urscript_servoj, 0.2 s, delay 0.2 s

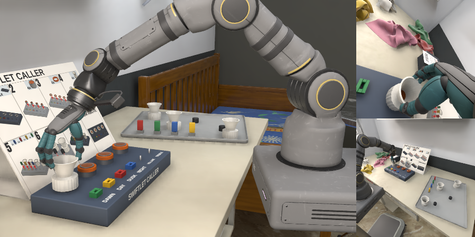R joints -15 41 -20 83 60 44 -83, 598 88 108, 0 0 -100, 70 71 0, 52, tips 12 7 105, 21 71 106, 5 71 105. Torso joints 531. Base. Camera 314 853 395, 5 -97 -24, -100 -6 1
servoj([-0.2584, 0.7151, -0.3534, 1.4496, 1.0406, 0.7731, -1.4440])
rq_move(92)
set_thumb([0.012, 0.007, 0.105])
set_index([0.021, 0.071, 0.106])
set_middle([0.005, 0.071, 0.105])
set_torso([0.531])
set_base([0.000, 0.000, 0.0000])

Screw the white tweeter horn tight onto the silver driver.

servoj([-0.9195, 0.8407, -0.9768, 1.6230, 0.8498, 0.4744, -0.1349])
rq_move(150)
set_thumb([0.014, 0.015, 0.105])
set_index([0.020, 0.068, 0.106])
set_middle([0.005, 0.066, 0.104])
set_base([0.000, 0.000, -0.0003])
